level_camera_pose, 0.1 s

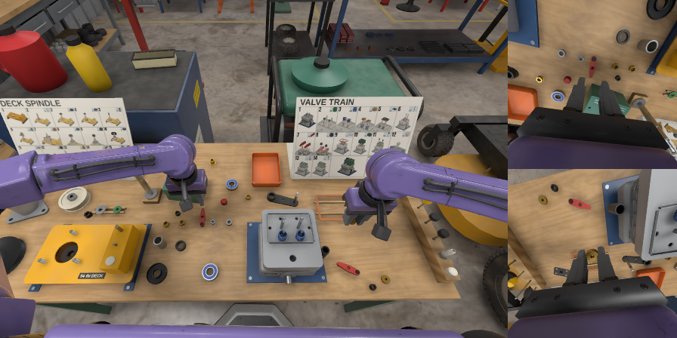R 259 544 243, 0 100 1, -100 0 -1, 22. L -174 583 319, 0 100 0, -100 0 -6, 28. Base. Camera 715, 0 80 60, 100 0 0
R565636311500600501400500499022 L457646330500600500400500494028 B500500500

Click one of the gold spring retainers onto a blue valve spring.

R549625307500600500400500499000
